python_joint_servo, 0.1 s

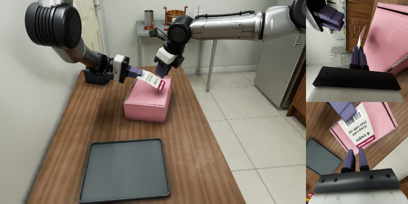R joints -35 18 -60 114 -29 -59 16, 22 18 1049, 26 30 -92, 75 -66 0, 13. L joints -32 10 -7 88 82 -85 -36, 87 104 1009, -19 -95 -24, 8 23 -97, 0. Torso joints 733. Base. Camera -666 100 1401, 81 -6 -58, -8 -100 -1
right.servo_j([-0.616, 0.309, -1.052, 1.985, -0.503, -1.026, 0.284])
right.gripper.move(0.013)
left.servo_j([-0.555, 0.179, -0.114, 1.538, 1.439, -1.491, -0.635])
left.gripper.move(0.000)
torso.move(0.733)
base.move(0.000, 0.000, 0.000)

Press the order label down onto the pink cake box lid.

right.servo_j([-0.609, 0.264, -1.018, 1.883, -0.530, -0.962, 0.349])
left.servo_j([-0.551, 0.157, -0.095, 1.533, 1.450, -1.462, -0.625])
